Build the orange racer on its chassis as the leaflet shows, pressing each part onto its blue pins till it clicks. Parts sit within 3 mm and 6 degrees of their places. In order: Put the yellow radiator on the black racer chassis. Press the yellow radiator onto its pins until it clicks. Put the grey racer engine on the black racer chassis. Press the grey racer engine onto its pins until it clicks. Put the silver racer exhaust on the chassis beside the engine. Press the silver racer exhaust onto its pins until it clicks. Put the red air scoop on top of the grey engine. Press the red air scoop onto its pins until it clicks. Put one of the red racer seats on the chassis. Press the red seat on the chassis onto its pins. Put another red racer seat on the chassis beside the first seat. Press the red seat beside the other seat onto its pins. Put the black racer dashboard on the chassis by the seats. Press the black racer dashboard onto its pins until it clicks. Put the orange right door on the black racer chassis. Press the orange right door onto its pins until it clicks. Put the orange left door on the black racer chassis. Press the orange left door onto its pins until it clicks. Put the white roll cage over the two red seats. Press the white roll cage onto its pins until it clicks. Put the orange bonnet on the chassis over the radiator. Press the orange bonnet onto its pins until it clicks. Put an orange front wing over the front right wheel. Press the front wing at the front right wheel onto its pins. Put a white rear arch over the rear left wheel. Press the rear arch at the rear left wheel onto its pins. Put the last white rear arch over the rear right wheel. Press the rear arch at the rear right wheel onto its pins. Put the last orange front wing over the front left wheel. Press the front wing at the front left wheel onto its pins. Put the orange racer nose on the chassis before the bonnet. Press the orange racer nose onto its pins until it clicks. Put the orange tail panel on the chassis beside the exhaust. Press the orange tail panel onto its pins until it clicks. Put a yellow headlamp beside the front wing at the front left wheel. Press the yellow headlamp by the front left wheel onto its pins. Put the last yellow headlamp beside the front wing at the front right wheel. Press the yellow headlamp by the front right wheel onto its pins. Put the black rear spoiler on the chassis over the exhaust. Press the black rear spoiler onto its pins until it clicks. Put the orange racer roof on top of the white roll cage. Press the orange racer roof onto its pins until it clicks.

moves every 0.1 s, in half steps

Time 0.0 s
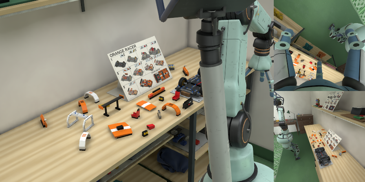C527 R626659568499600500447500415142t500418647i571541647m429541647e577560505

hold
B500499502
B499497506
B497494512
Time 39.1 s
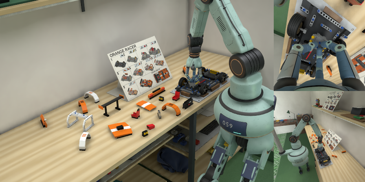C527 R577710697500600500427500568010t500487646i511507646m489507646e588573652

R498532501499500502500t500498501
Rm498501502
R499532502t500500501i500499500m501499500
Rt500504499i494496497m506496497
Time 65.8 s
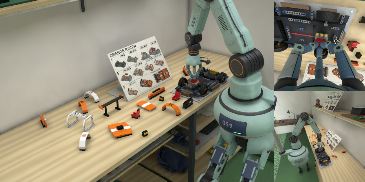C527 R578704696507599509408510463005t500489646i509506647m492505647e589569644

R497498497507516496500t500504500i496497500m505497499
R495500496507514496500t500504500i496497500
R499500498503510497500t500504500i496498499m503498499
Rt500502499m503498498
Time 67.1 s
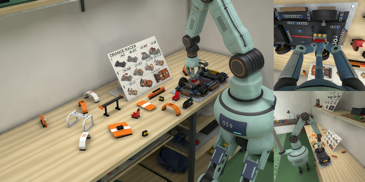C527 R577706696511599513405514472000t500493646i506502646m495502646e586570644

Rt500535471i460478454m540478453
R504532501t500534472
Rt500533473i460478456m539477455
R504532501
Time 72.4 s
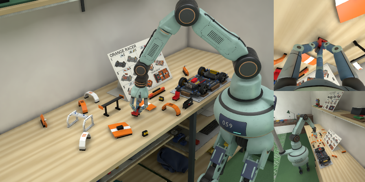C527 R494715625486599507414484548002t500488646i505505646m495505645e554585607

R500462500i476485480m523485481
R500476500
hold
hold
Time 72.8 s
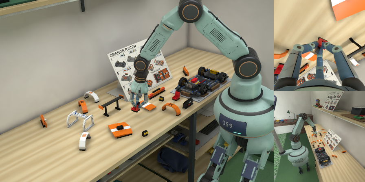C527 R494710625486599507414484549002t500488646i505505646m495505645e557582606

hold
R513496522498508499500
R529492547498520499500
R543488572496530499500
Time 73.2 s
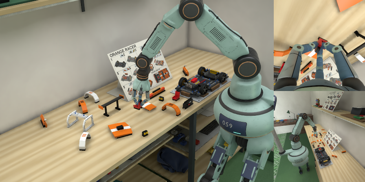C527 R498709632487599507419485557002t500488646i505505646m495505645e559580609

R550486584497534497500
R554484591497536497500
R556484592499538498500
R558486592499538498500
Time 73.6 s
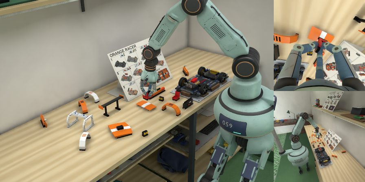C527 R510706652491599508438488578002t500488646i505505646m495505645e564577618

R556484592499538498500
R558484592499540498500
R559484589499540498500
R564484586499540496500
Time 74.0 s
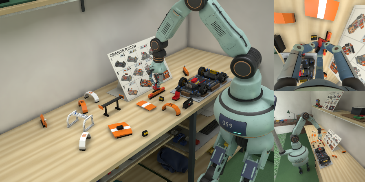C527 R521702670494600508460491591002t500488646i505505646m495505645e569574627

R569484581501540496500
R575484574501540498500
R579484567501540498500
R583484562501540496500
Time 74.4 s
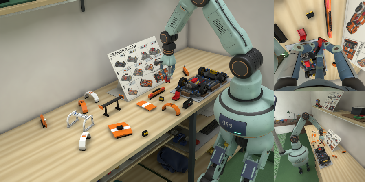C527 R540698689499600508494492599002t500488646i505505646m495505645e576572635

R586484557501542496500
R592482552503542497500
R592482550502540499500
R593482548502540499500
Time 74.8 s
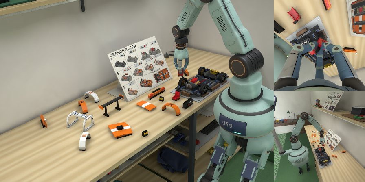C527 R561694700502600509525491596002t500488646i505505646m495505645e585569640

R593486548503542497500
R589494547503542497500
R582506543503542497500
R563532534505540497500
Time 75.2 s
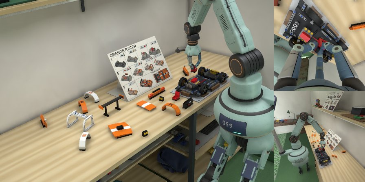C527 R579695710506599509554489583002t500488646i505505646m495505645e592568645

R541556524505534497500
R520560512503526497500
R505550504502516499500
R500528500502508501500
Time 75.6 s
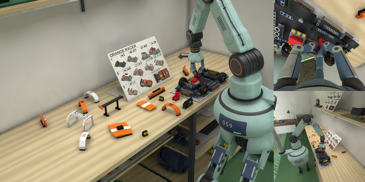C527 R584706712509599510567487573002t500488646i505505646m495505645e591574654

hold
hold
hold
R501508502501498498500
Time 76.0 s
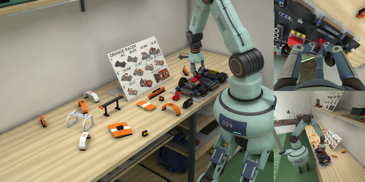C527 R584707712509599510568486572002t500488646i505505646m495505645e591574655

R503516503499498498500
R503518503
R501516502500498500500
R500510500
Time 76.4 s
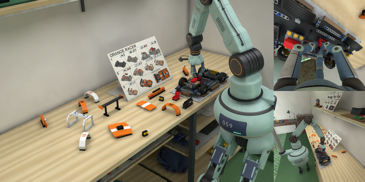C527 R584710713510599509566486573002t500488646i505505646m495505645e590577658

hold
hold
Rt500516491i482487486m518488486
Rt500506497i493495496m507496496
Rt500499500i501501500m499500500
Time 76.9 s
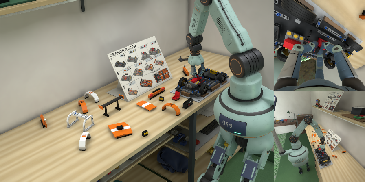C527 R584711713510599510566486573003t500487646i506505646m494505645e589577658

Rt500497500i503502500m497502500
Rt500496500i504502500m496502500
Rt500494499i508503500m493503500
Rt500495500m493503501
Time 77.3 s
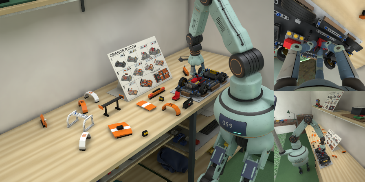C527 R584711713510599510566486573012t500482646i510507646m490507646e589577658

Rt500499500i506502500
hold
Rt500502500m498500500
R500498500
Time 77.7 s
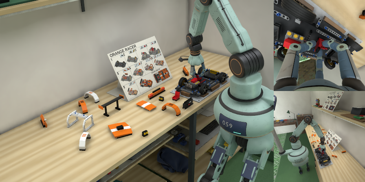C527 R584711713510599510566486573021t500481646i516509646m485509646e589577658

Rm499500500
hold
hold
R501506502
R503518503502502499500
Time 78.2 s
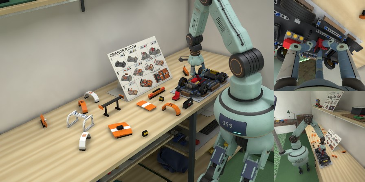C527 R585711713510599510567486573021t500482646i516509646m484509646e589577658

R505524504
R503522503
R501528502499500502500i500501501m500501501
R501530502497500503500
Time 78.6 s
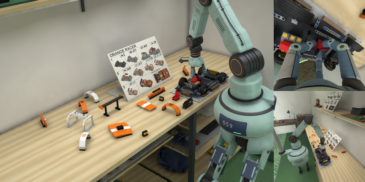C527 R585713713511599512567484572021t500482646i516508645m483508645e589578659

R502532501i501501502
R502534501496500501500i501502503m501502503
R502534501m501502504
Ri501502504m501503504
R502536501i502503504
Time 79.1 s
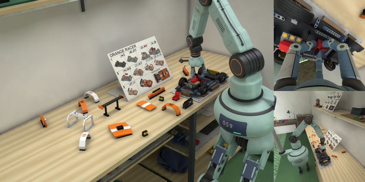C527 R585713713510599511567485573020t500482646i515508645m483508645e589578660

Ri502503504m502504504
R502536501495500503500i502504505m502504505
hold
Rm502504505
Ri503504504m502505504
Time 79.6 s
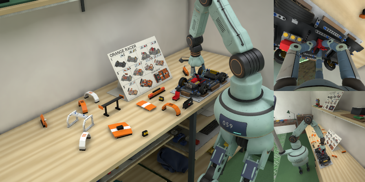C527 R585712713510599511567485573020t500482646i515508646m484508646e589578659

hold
R499504504498500499500t500495500i508508503m496508504
R502506501496500499500i509508503m495509504
R501498496i506505500m494506501
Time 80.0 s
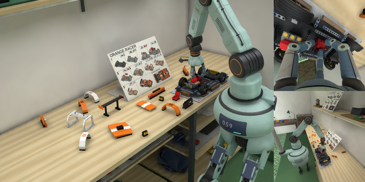C527 R585712713512599510567485573032t500477646i522515649m483514649e589578659

R500478492i500499498m495502500
R495456495500498500500i498497498m498498498
R493446494500492500500i498497498m500496497
R491456489496478499500t500498500i500499499m499498498
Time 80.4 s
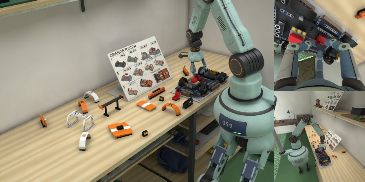C527 R584703712511599510563486576032t500477646i521512647m480513647e591573654

R484480483492458498500
R477498477488440499500
R474502472488430499500
R475504470488426499500
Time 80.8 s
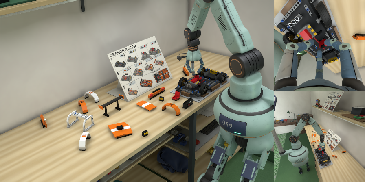C527 R579702706508599506522492597034t500475646i522513647m478513647e590571650

R475504470487426501500
R473504470489426503500
R472504472491426504500
R473504470491424504500
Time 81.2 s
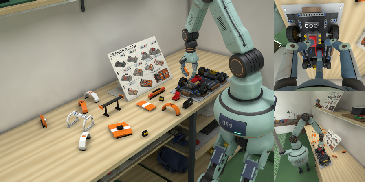C527 R574703700505600503473499596034t500475646i522513647m478513647e588571648

R475504470491424504500
R475504470493424504500
R473504470493424504500
R472502472492424506500
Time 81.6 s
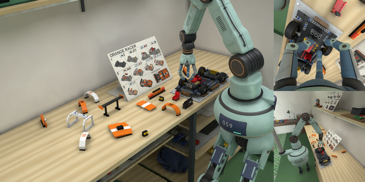C527 R568703694502600499425502566034t500475646i522513647m478513647e586571645

R472502472494426509500
R475504470495426509500
R475504470495424509500
R473504470495424509500
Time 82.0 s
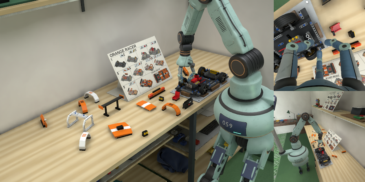C527 R561704686497600494400497507034t500475646i522513647m478513647e584571643

R473504470497426510500
R473504470497424510500
R475504470499424512500
R474504472499428512500
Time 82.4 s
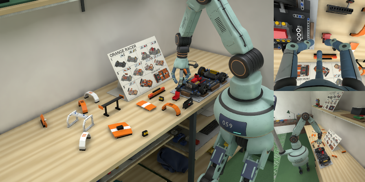C527 R555705680494599490409490459034t500475646i522513647m478513647e582571641

R476502475499432512500
R481510478499446510500
R490524485500466508500
R495524495501482504500
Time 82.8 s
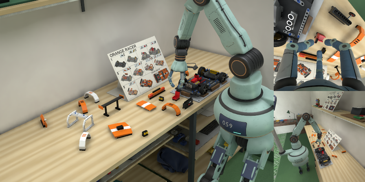C527 R551708675491599487435484426034t500475646i522513647m478513647e579573641

R498512499
hold
hold
hold
R498522499
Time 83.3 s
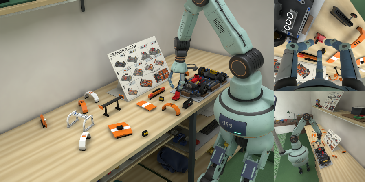C527 R551709675491599487436484425034t500475646i522513647m478513647e578573642

R498544501t500505500i495497500m504497500
R498548501501498502500
R500542500t500505500i495497500m504497500
R502524499500500500500t500505500i495497500m505497500
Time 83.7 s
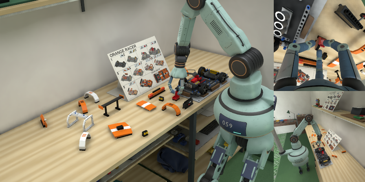C527 R551719675490599487437484424025t500480646i517510647m482510647e574579647

R500508500t500505500i495497500m505498500
Rt500505500i495497500m505498500
Rt500505500i495497500m505497500
Rt500505500i495497500m505497500
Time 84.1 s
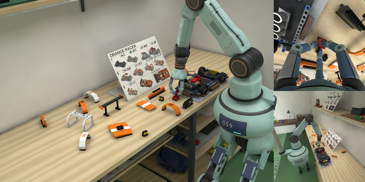C527 R551720675490599487437484424013t500485647i512507647m487508647e573580647

Rt500501500i495497500m505497500
Rt500499499i499499499m506496499
Rt500499499m506496499
Rm506496499
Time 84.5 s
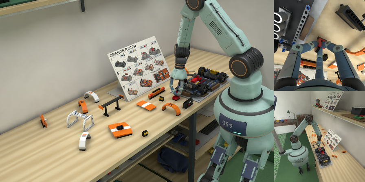C527 R551720675490599487437484424008t500484647i510506647m492505647e573580647

Rt500509496i489493494m509494494
Rt500518492i479488487m517489487
R500496500t500523487i473484480m523485480
R500480500i476485481
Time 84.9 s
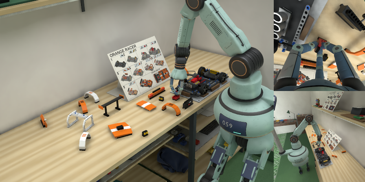C527 R551719675490599487437484424002t500487646i506504645m495504646e574579647

R500464500
R500458500t500520488m523486480
R500462500
R500478500
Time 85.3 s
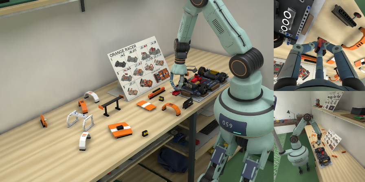C527 R551711675490599488437484424002t500487646i505504645m495504646e578574643

hold
hold
R500500500
R502498501500502500500
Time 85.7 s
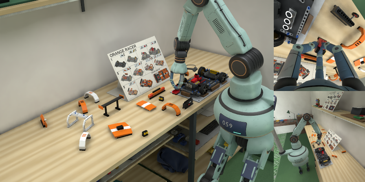C527 R551710675490599487437484424002t500487646i505504645m495504646e578574642

R509490506501518498500
R517482513500536494500
R526472518499552489500
R531466523499564489500
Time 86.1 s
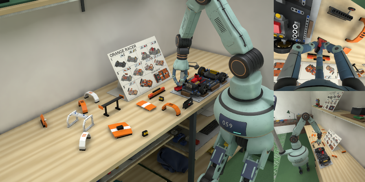C527 R554706678492599489419487442002t500487646i505504645m495504646e581571641

R535462524501568490500
R537462525501570488500
R537462525501572488500
R535464524503572490500
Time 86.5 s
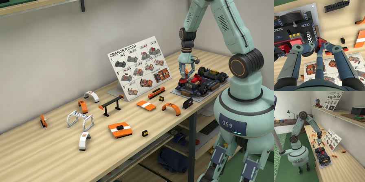C527 R563697684495600494400495498002t500487646i505504645m495504646e588567638

R534466526502574492500
R537470525502574492500
R537474525504574493500
R537480525506574493500
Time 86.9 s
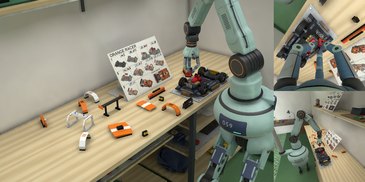C527 R570691689498600497411499545002t500487646i505504645m495504646e593564635

R536486526506574493500
R536490526506576493500
R536494526505576495500
R537500525507576496500
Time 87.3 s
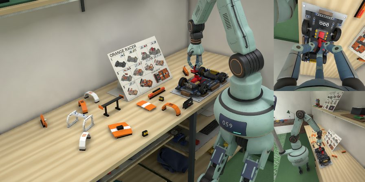C527 R580689695502600502456499590002t500487646i505504645m495504646e596563636

R537504525509576496500
R536504526509576498500
R536506526510574501500
R535510524511572499500
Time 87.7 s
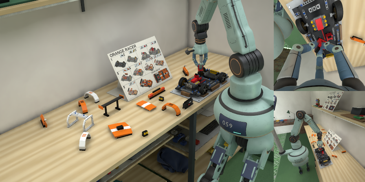C527 R588690701506600507512493599002t500487646i505504645m495504646e598563639

R532522519511570499500
R524536517510566501500
R515550512510556503500
R511558507508546502500
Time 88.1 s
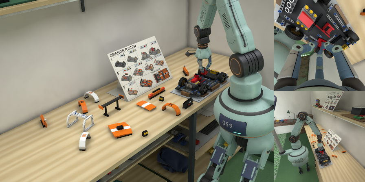C527 R593699705509599510555487583002t500487646i505504645m495504646e598566645

R506554502506536502500
R500542500504524501500
R500524500
R500506500502502501500
